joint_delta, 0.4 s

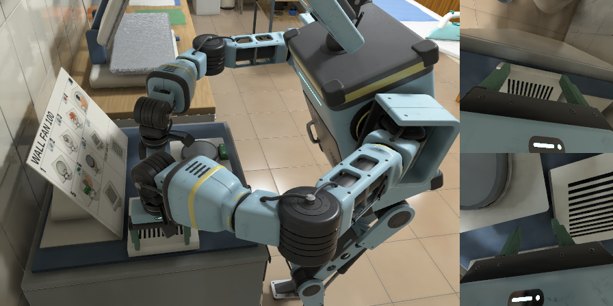R joints 114 0 -95 63 -88 86 -117, 558 32 919, -1 -1 -100, 1 100 -1, 60. L joints 119 42 -101 89 93 -82 -44, 559 256 924, 0 0 -100, 100 0 0, 100. Torso joints 424. Base. Camera 532 822 1630, -16 -76 -62, -98 17 4

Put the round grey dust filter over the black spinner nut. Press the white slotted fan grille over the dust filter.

R467499485493480468492500 L460496494493472535501500
